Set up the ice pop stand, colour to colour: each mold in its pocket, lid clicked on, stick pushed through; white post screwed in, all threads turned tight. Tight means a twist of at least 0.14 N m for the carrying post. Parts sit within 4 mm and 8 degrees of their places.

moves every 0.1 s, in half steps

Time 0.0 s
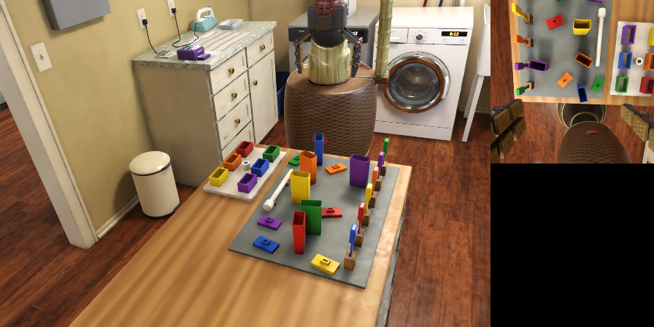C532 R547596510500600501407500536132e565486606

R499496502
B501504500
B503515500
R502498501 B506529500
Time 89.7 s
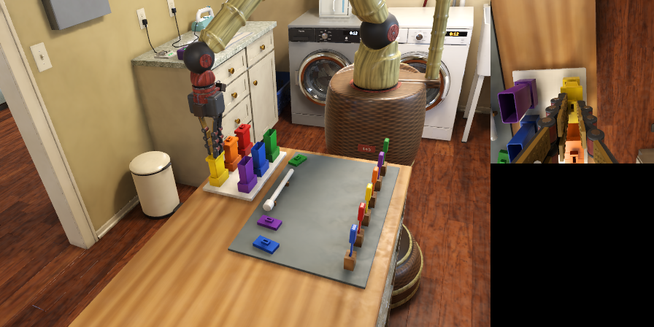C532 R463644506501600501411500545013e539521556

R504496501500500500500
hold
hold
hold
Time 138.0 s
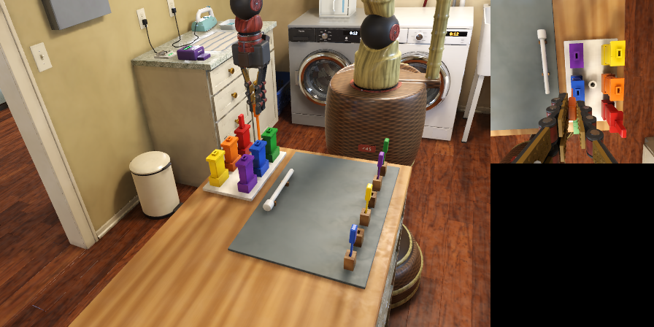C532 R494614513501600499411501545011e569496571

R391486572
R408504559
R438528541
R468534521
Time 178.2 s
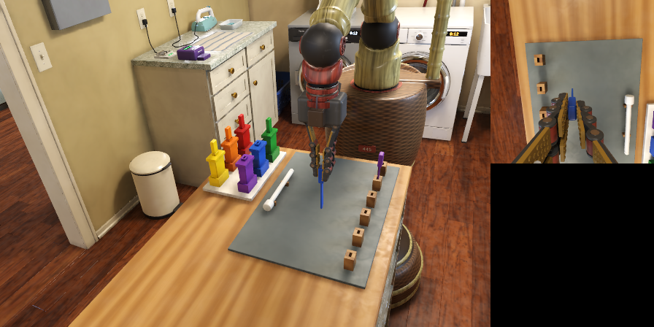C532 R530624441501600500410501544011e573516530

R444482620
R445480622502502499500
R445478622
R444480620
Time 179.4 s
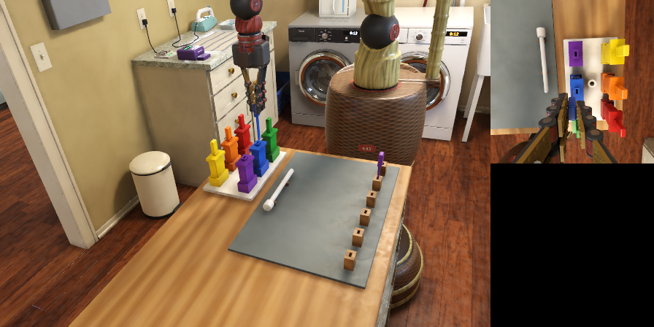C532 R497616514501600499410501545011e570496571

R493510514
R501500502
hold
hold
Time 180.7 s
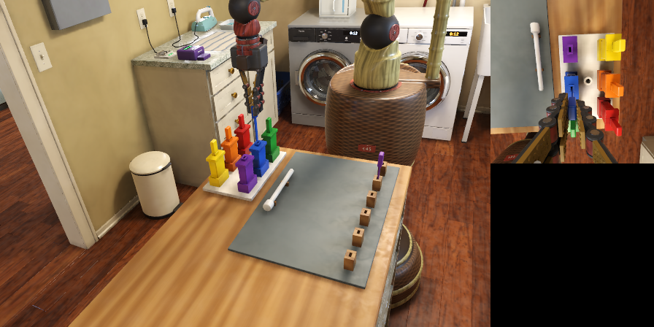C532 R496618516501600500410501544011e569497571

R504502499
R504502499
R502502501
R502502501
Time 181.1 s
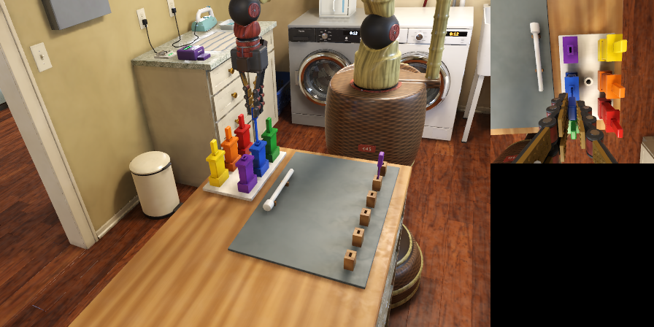C532 R496619516501600500410501544011e569497571

R502504501
hold
hold
hold
hold
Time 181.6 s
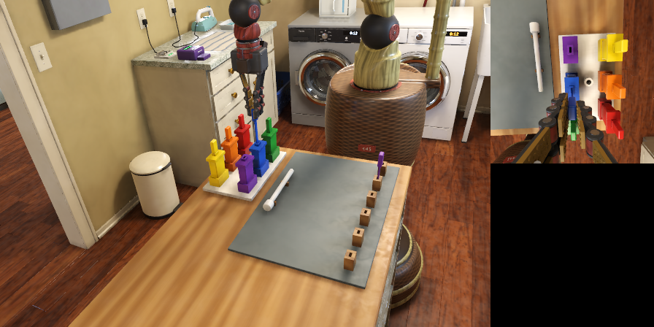C532 R496620516501600500410501544011e568497571

R504510501
R504526501
R503546503
R503568503499500498500
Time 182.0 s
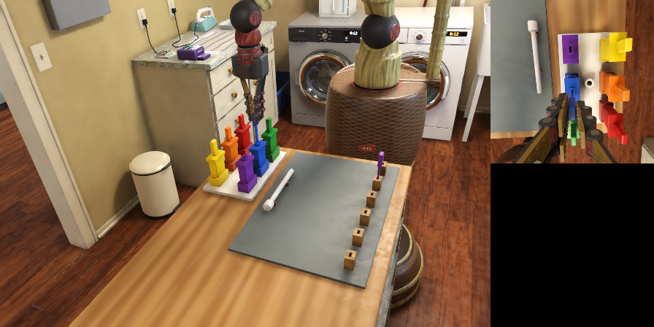C532 R496625516501600500410501544011e567499569

R503574503
R503570503
R505558503
R507548504
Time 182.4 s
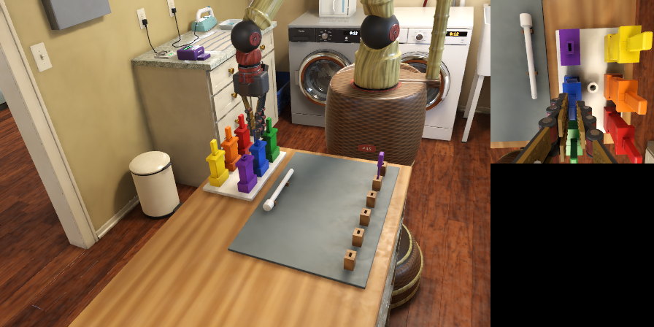C532 R496637516502600500410501544011e562503566

R507534504
R505522505
R505520505
R505518503
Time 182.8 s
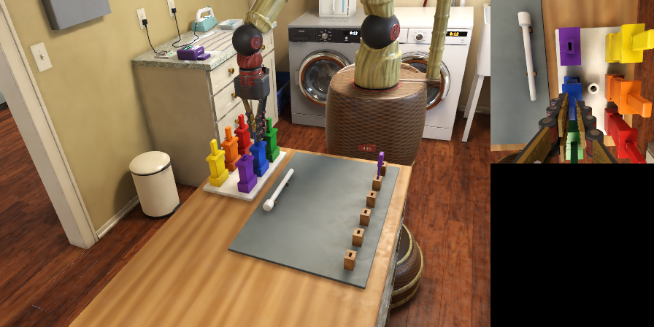C532 R496639516501600500410501544011e561504565

R505510503500500500500
R503502503
R503500503
hold
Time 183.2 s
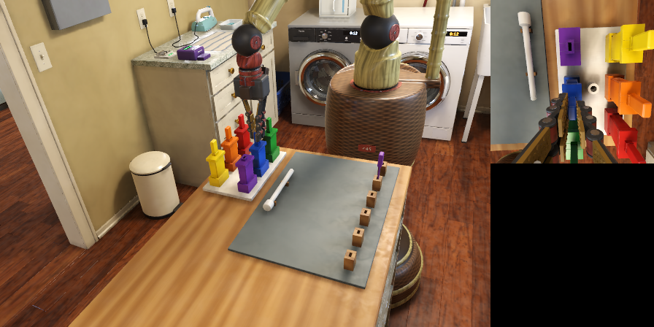C532 R496639516501600500410501544011e561504565

hold
R503496503
hold
R502496501
hold
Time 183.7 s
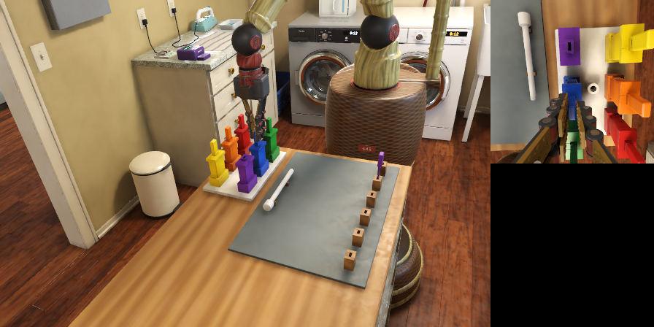C532 R496639516501600500410501545011e561504566

R504496501500500500517
hold
hold
hold
hold
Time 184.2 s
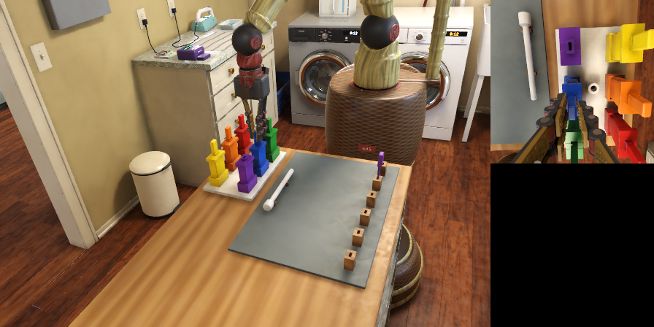C532 R496639516501600500410501545019e561504566

hold
hold
hold
R502484501
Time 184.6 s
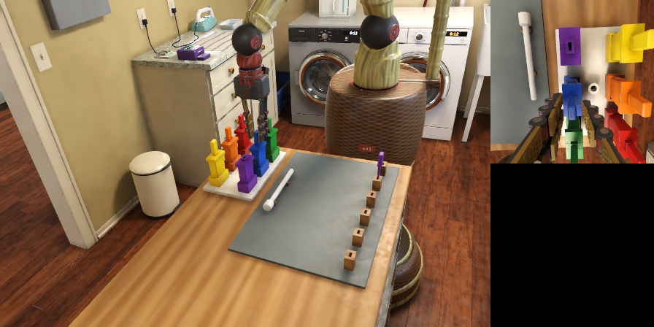C532 R496638516502600500410501545028e561504566

R502450501
R519430495
R563440480
R602466463
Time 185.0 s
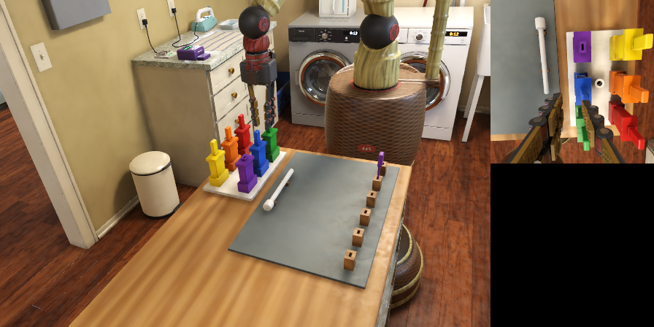C532 R501628514501600500410501545028e569498569

R618490455
R622504454
R622510454
R622508454
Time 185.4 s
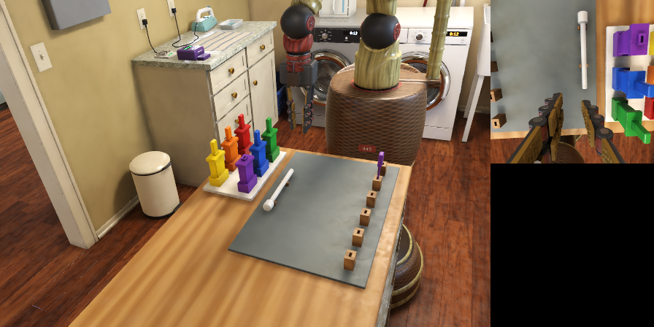C532 R530628502500600501410500545028e581495568

R625508455
R625508455
R625510455499500498500
R622510454
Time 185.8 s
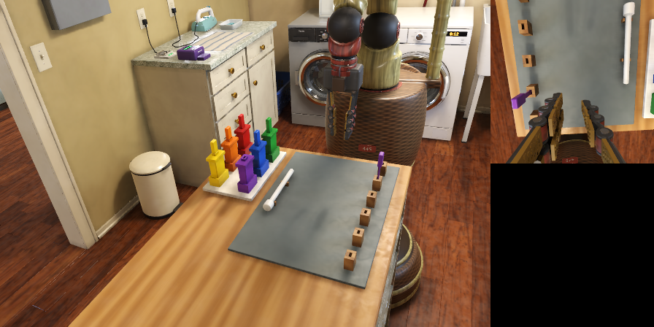C532 R554630493500600501410499545028e591494566

R620512454
R609518459
R579528471
R547530484
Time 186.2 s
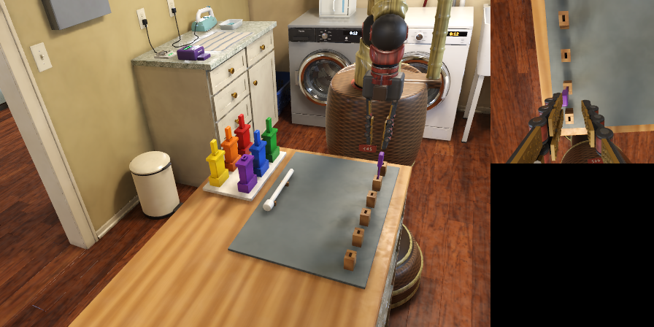C532 R578635484499600501410499545028e597496561

R519516493
hold
hold
R499498504
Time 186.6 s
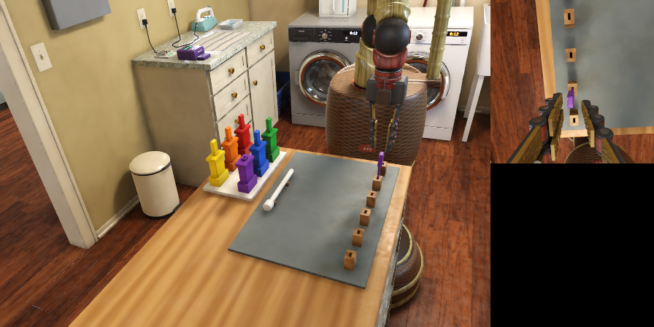C532 R579636483500600501410500545028e598496559

hold
hold
R496498501
hold
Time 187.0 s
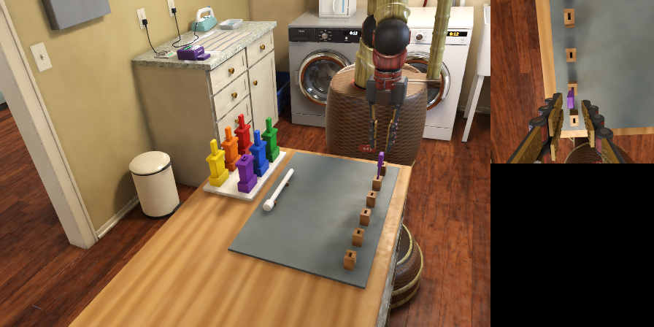C532 R579637483501600501410500545028e597496559

hold
hold
R501514504
R501532504
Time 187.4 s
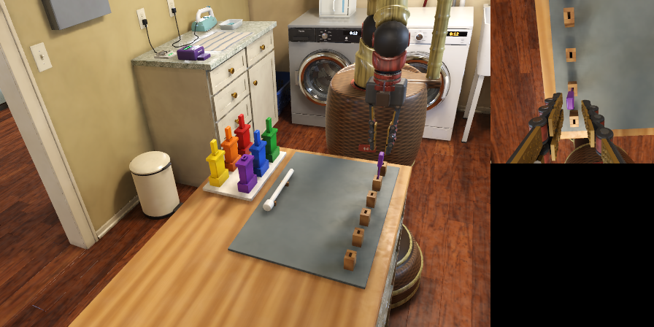C532 R579638483501600501410500545028e597497558

R499538504
R499534502
R499526504
R499516504
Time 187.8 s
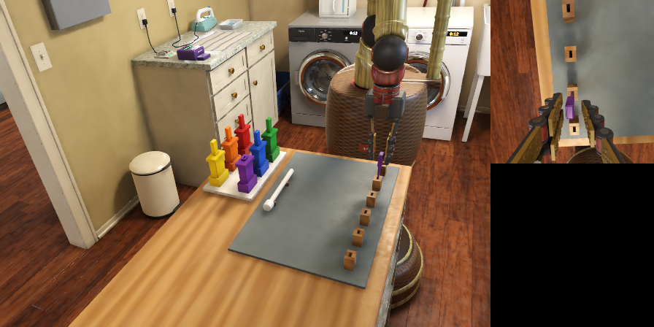C532 R579646484501600501410500545028e596500554

R499506502
hold
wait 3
R499496502
R499494502
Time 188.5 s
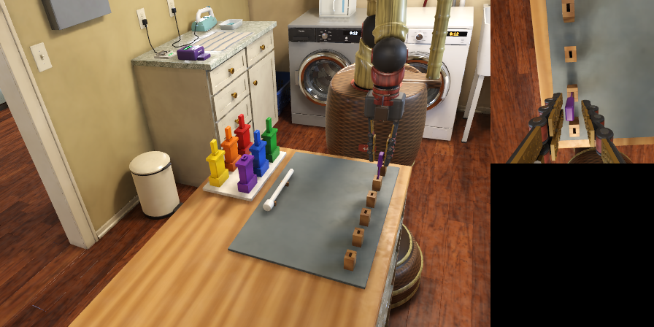C532 R579647484501600501410500545028e596501553

hold
hold
hold
R499498502500500500472
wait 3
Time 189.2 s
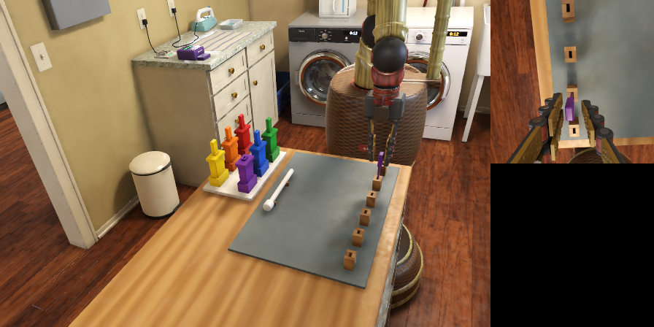C532 R579647484501600501410500545028e596501553

hold
hold
hold
hold
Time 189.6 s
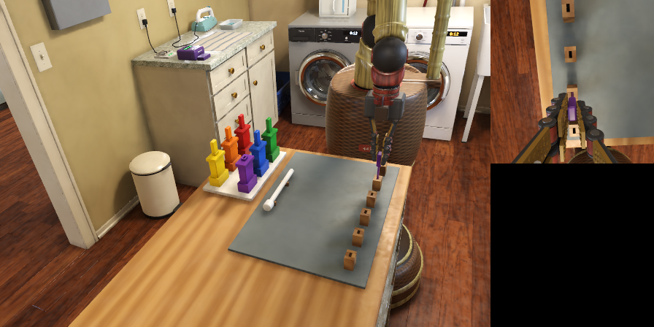C532 R579647484501600501410500545011e596500553

hold
hold
R499476504
R499442504
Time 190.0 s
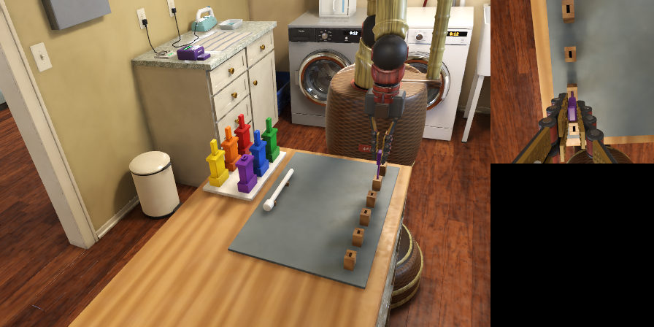C532 R579644484501600501410500545011e596500554

R483416506
R453410510
R421424512
R392448514
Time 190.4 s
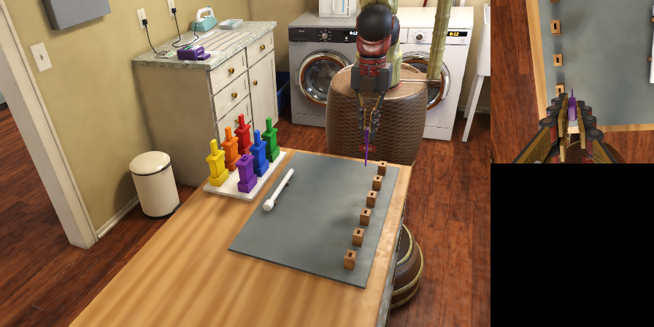C532 R567627485501600500410501544011e595494564

R378468515
R375476518
R375478518501500504500
R375478520
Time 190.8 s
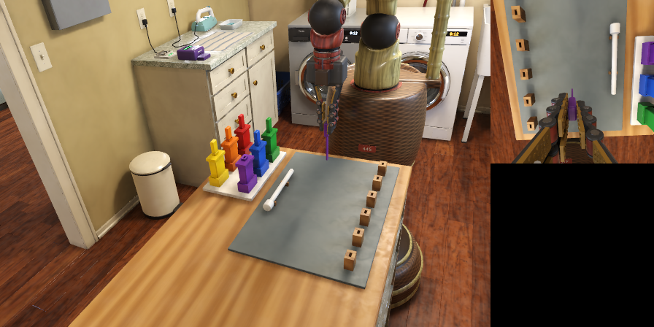C532 R540622488502600500410501545011e587495564

R375478520
R375478518
R375478518
R375478518
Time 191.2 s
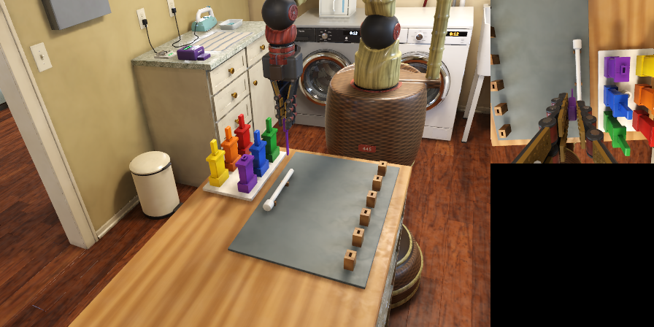C532 R517618491502600500410501545011e575497562

R375480518
R377484520
R395492517499502502500
R426510511
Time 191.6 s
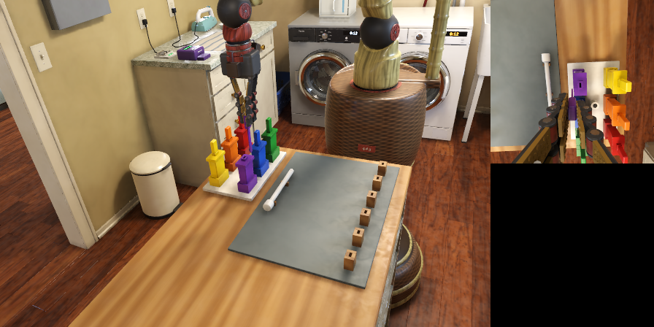C532 R491615495502600500411502545011e562503560

R460516506
R486508504
hold
hold
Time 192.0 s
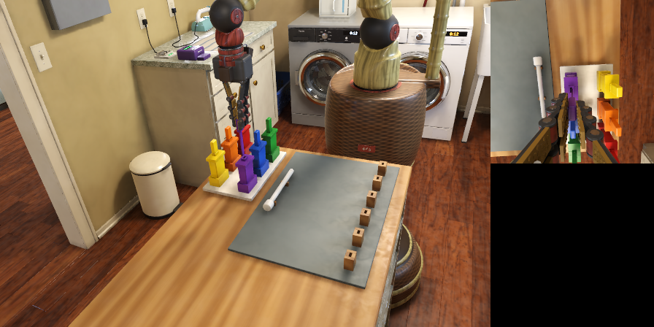C532 R485618496501600500411501545011e559505559

hold
hold
R502498499
R506498498
